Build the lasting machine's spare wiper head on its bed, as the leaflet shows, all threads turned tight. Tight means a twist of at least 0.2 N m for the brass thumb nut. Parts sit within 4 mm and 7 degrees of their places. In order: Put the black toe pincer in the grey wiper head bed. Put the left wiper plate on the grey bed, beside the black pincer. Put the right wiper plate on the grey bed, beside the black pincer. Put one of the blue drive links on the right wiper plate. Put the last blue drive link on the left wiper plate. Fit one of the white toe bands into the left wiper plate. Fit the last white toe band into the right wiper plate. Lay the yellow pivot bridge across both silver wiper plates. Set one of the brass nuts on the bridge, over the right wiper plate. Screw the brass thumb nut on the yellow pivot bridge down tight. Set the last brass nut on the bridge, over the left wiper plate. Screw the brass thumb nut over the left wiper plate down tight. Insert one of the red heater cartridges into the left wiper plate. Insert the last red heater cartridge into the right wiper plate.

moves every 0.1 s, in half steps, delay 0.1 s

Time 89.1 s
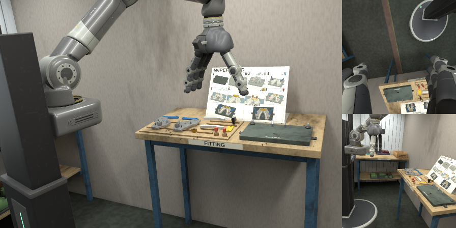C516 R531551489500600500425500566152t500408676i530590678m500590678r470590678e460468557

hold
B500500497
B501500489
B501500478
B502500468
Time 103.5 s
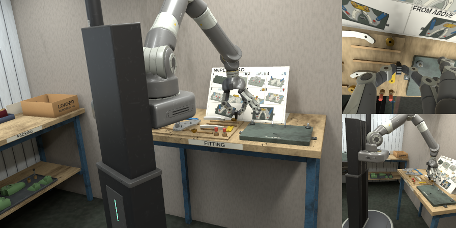C516 R574611624506600498595494471008t500483675i530603673m500514677r470603673e514471585

R546494432500438500500
R546498432499436502500
R545498434499436502500
R546498432500436500500
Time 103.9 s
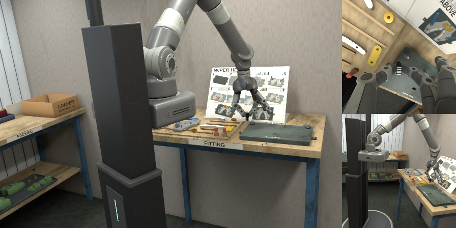C516 R584610609506600501598494519008t500483675i530599675m500514677r470599675e527466573

R544500431500436500500
R546498432500436500500
R546498432500436500500
R546500432500436500500
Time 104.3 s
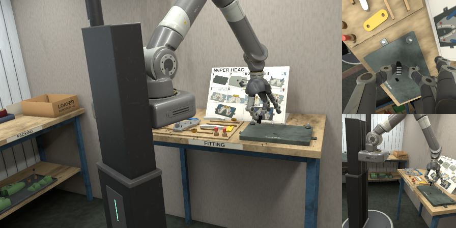C516 R594610594505600504577494564008t500483675i530599675m500514677r470599675e538464559

R545500434500438500500
R542506439500452500500
R536514447500470500500
R523520467500484500500
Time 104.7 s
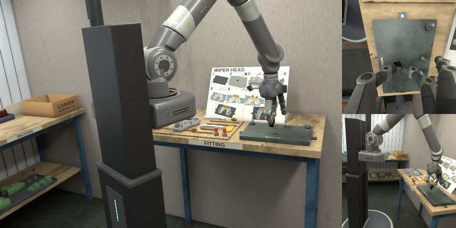C516 R603612580503600505548494587008t500483675i530599675m500514677r470599675e547466547

R510522488
R499516497
hold
hold
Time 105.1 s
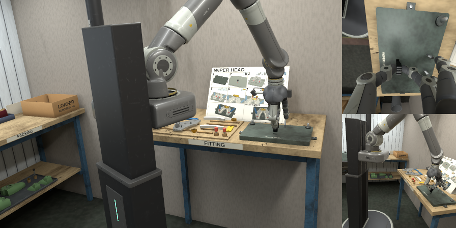C516 R604615579503600506546494589008t500483675i530599675m500514677r470599675e550468546

hold
Ri500504497r500503498
Ri500509495r500509495
Ri500509495r500509495
Ri500509495r500509495
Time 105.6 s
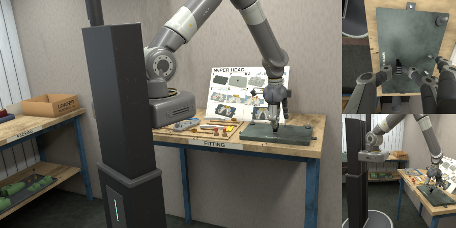C516 R604615579503600506546494588008t500483675i530605672m500514677r470605672e550468546

Ri500509494r500507495
hold
Rr500505496
Ri500504497r500507495
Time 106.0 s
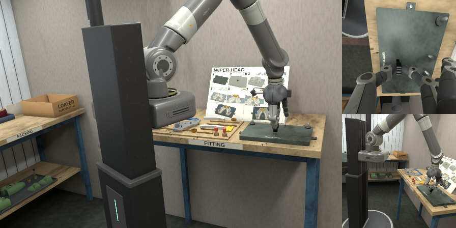C516 R604615579503600506546494588008t500483675i530614666m500514677r470613667e550468546

hold
hold
R500500500501498503500
R500502500503498507500
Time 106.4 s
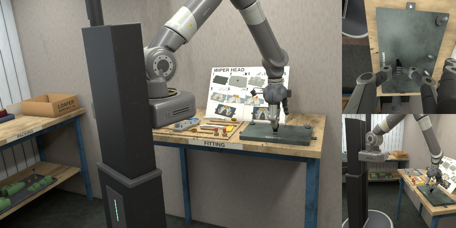C516 R604615579503600506546494589008t500483675i530618663m500514677r470619662e550468546

R498506499
R498508499
R497510501502500501500
R500510500
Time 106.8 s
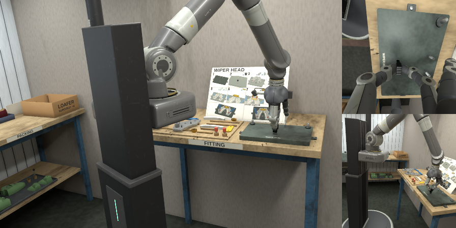C516 R604617579500600507546494589008t500483675i530618663m500514677r470619662e552469545

R503510499
R500508500
R499508502
R500510500
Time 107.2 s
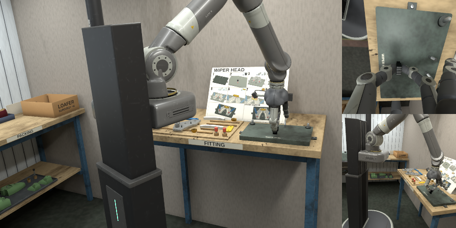C516 R604619579499600507546494589008t500483675i530618663m500514677r470619662e553471545

R500510500
R500510500
R500508500
hold
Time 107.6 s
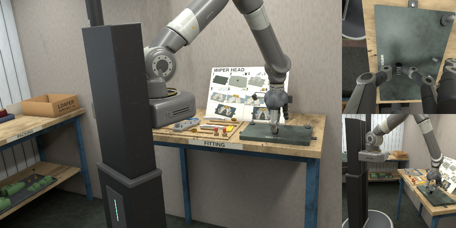C516 R604621579499600507546494589008t500483675i530618663m500514677r470619662e555472545

hold
hold
hold
Rt500510496i500502498m500485494r500502498
R500498500t500503499i500501499m500495498r500501499
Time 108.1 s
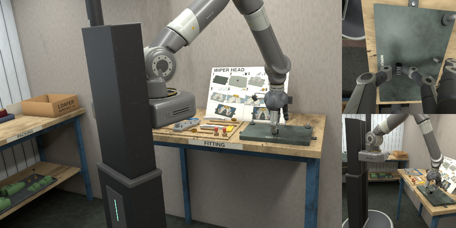C516 R604622579499600507546494589008t500482675i530618663m500514677r470619662e555472545

Rt500499500i500499500m500501500r500500501
Rt500498500i500501499m500502500
R500498500t500497500m500503500r500499501
R500496500
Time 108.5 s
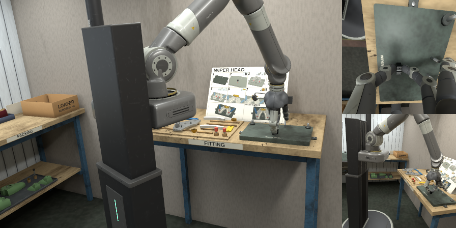C516 R604621579499600507546494589013t500480676i530614666m500517678r470618663e554472545

R498490499
R498482499
R500470500i500506495m500501500r500503497
R499460502t500499500i500505496m500502500r500504496
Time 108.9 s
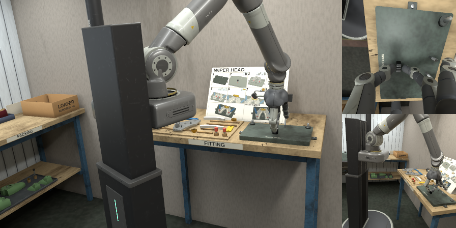C516 R604617579500600508546493589016t500479676i530614666m500518678r470619662e552469544

R492450505i500505496r500505496
R488448507i500505496
R486458507i500505496
R487474509i500505496r500505496
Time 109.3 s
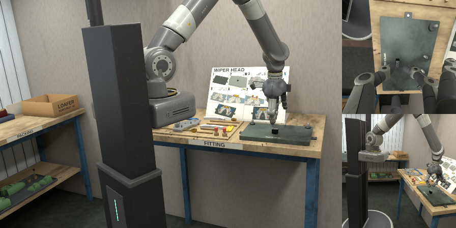C516 R602607580500600508546493589018t500478676i530619662m500520678r470621660e546463543

R492488505i500505495
Ri500504496r500502498
Ri500504496
Ri500503497
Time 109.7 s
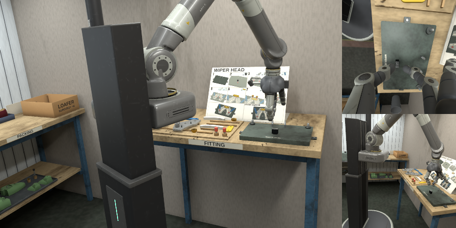C516 R601605581500600507546494589019t500478676i530620661m500520678r470624657e545462543

Rt500499501i500505496m500501501
Rt500489504i500500499m500510504
Rt500467507i500490507m500531506
Rt500444504i500482512m500555503
Rt500445498i500477513m500557497
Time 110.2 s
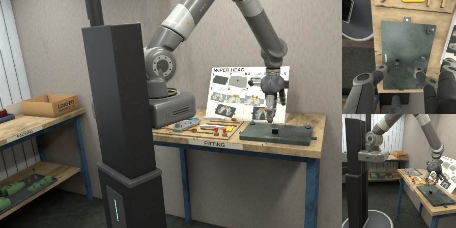C516 R601605581499600507546494589075t500451683i530607671m500550685r470624657e545462543

Rt500457493i500485507m500541494
Rt500475492i500494501m500520494
Rt500487495
Rt500494498i500502497
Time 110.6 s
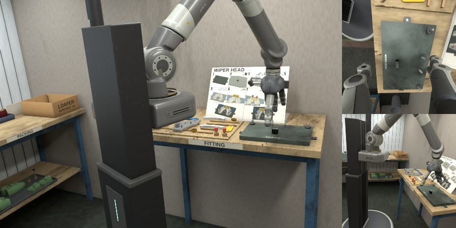C516 R601605581499600507546494589152t500409677i530589680m500590678r470624657e545462543

R499498502t500502499i500497498m500497499
R498488503t500512500i500488500m500488500
R491476506i500488500m500488500
R469476518500496500500t500510500i500489500m500488500
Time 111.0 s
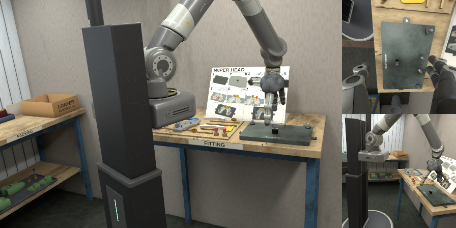C516 R600603581499600507546494589139t500417676i530580678m500579678r470624657e543460543

R447482535498490499500t500508500i500489500m500489500
R427490548498482499500t500507500i500489500m500488500
R411496557497474501500t500506499i500489500m500488500
R407500559497468501500t500506499i500489500m500488500
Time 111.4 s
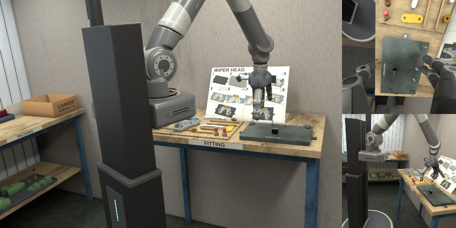C516 R585600591499600506534494594116t500426677i530567678m500566678r470624657e535456546

R407502559498464499500t500507499i500496500m500495500
R405500560500462500500t500509500i500496500m500496500
R405498560500464500500t500510500i500496500m500498500
R406500561498464499500t500501500i500497500m500497500
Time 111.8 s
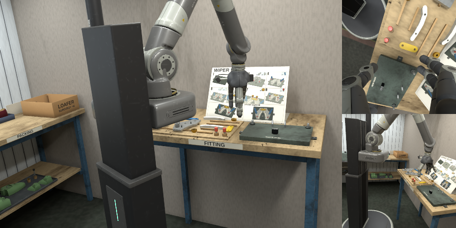C516 R564600604498600505506495600101t500434676i530560678m500559678r470624657e528454552

R406500561498464499500t500512501i500488500m500487500r500495504
R405500560500464500500t500503500i500499500m500499500r500500499
R405500560500464500500t500504500r500501499
R406500561498464499500m500506500
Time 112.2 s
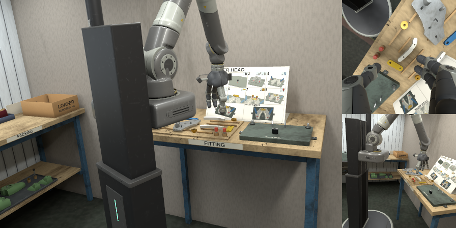C516 R543600618498600504478496597091t500440676i530556678m500555678r470623658e521453559

R406500561498464499500
R405502560500464500500
R407508557500464500500
R411520557500466500500
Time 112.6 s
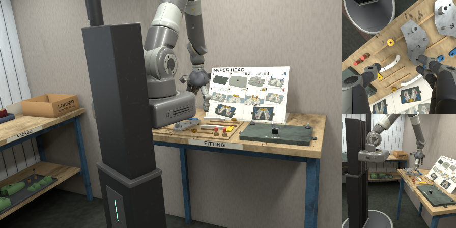C516 R522601631498600502452498588094t500440676i530557678m500557678r470625657e515456567

R418534554500470500500
R440550538500480500500
R468560520501490498500
R487552509503494499500
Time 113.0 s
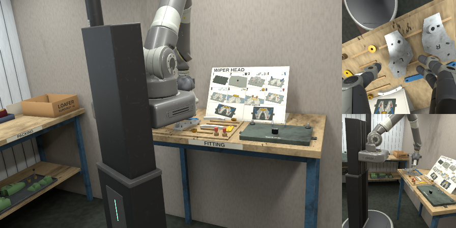C516 R508612639499600501438499579094t500440676i530557678m500557678r470625657e511464579

R498534503502498501500
R501516498
hold
hold
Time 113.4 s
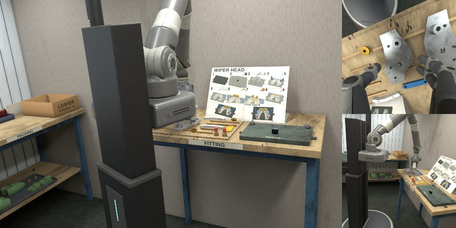C516 R508616640499600501437498578094t500440676i530557678m500557678r470625657e512466582

hold
R500510500
R501522498
R501530498
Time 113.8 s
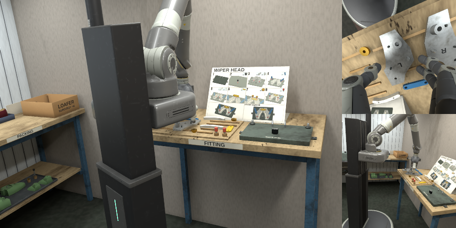C516 R508619639499600501438498578094t500440676i530557678m500557678r470625657e512468583

R501532498
R499528497
R500518500
R498508499
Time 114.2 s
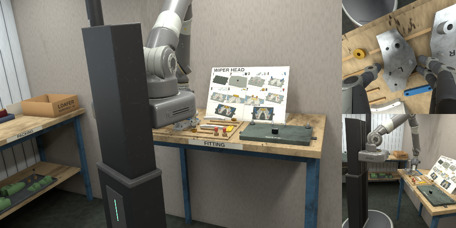C516 R508625639499600501438498578094t500440676i530557678m500557678r470624657e512471587

R500502500
R500500500
hold
Rt500504500i500496500m500496500
Rt500512500i500488500m500488500
hold
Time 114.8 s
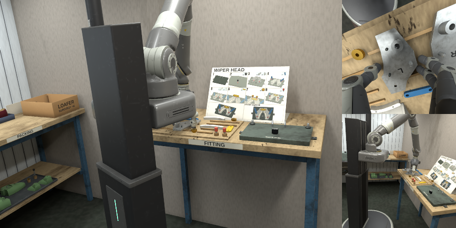C516 R508625639499600501437498578090t500442676i530556678m500556678r470624657e512472587

Ri500488500m500488500
Rt500504499i500496499m500496499
Rt500518497i500487498m500486498r500494505
Rt500532493i500477496m500476496r500493506
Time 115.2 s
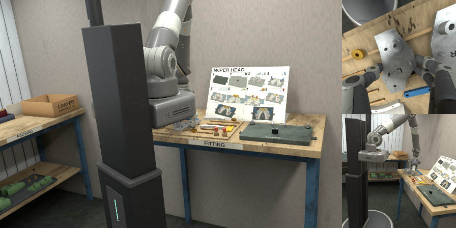C516 R508625639499600501438498578078t500447676i530548678m500549678r470623658e512472587

Rt500536492i500473495m500472495r500492506
R500498500t500538491i500470494m500470494r500492506
R500490500r500492506
R500480500m500470494r500492505
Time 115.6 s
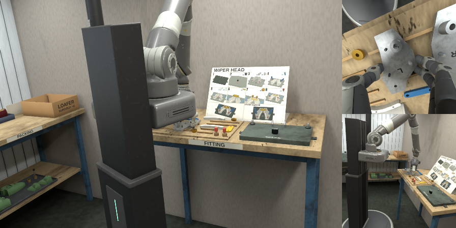C516 R508625639499600501438498578076t500449676i530548678m500549678r470613666e512471587

R500466500r500492505
R504454498r500492505
R520440491r500492505
R541440481r500492505
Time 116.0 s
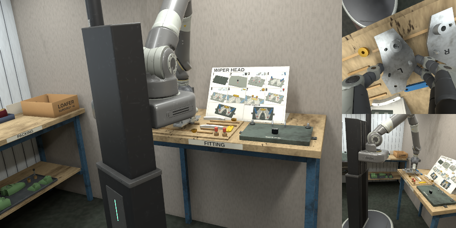C516 R509616639499600502437498578076t500449676i530548678m500549678r470604672e513466581

R565456465500500500500r500492504
R582472457
R590484456
R591492454r500498501
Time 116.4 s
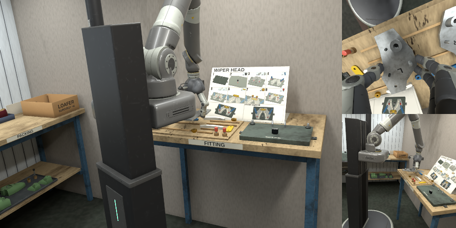C516 R526610630499600502437498578076t500449676i530548678m500549678r470596676e521461571

R591494454
R590494456
R590496453
R591496454e535504470
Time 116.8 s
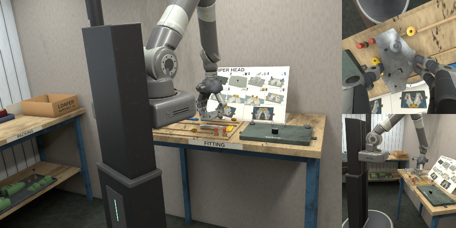C516 R546610620499600502437497578076t500449676i530548678m500549678r470595676e530461563

R591494454
R590494456
R590496453
R591494454
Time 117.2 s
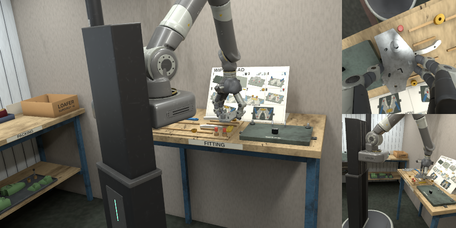C516 R567610610498600502437497578076t500449676i530548678m500549678r470595676e539463555

R590494456
R588494454498502499500
R585496457
R576496463
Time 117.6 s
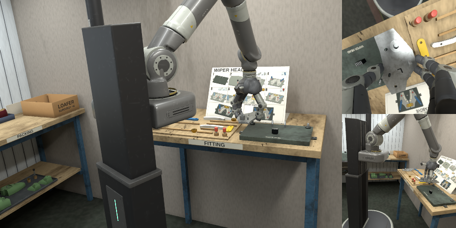C516 R587610600499600502438498578076t500449676i530548678m500549678r470595676e547466548

R560504469
R542512479
R520516487
R505514496
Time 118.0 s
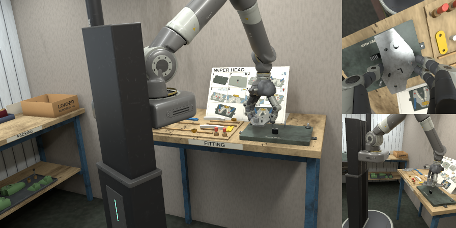C516 R597613596498600502438498578076t500449676i530548678m500549678r470595676e553470546

R498506499
hold
hold
hold
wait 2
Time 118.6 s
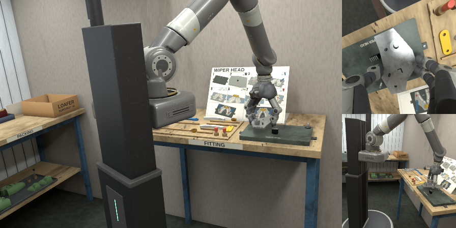C516 R597615595499600502438498578076t500449676i530548678m500549678r470595676e553471546

R497494501
hold
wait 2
Rr500516491
Rr500519489
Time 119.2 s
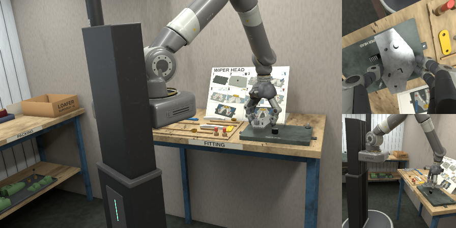C516 R596615596499600502438498578076t500449676i530548678m500549678r470595676e553471546

Rr500519488
Rr500518487
Rr500514489
hold
